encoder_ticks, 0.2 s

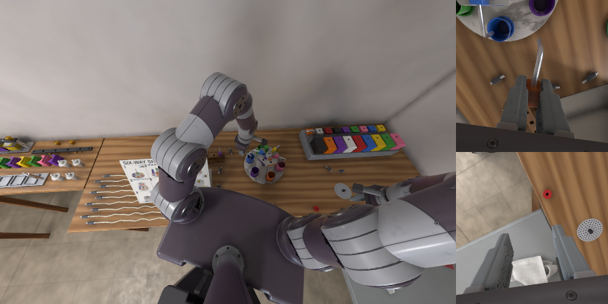R joints 52 0 31 117 0 32 33, 235 -413 328, 0 0 -100, 100 8 0, 48. L joints -21 26 34 95 -1 25 100, 407 57 222, 0 1 -100, -98 20 0, 16. Torso joints 884. Base. Camera 5 17 922, 47 14 -87, 29 -96 0
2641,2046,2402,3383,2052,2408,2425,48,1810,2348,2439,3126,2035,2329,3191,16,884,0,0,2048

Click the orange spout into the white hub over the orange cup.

2642,2046,2402,3383,2054,2408,2423,48,1731,2396,2409,3061,2045,2371,3091,0,884,0,0,2048
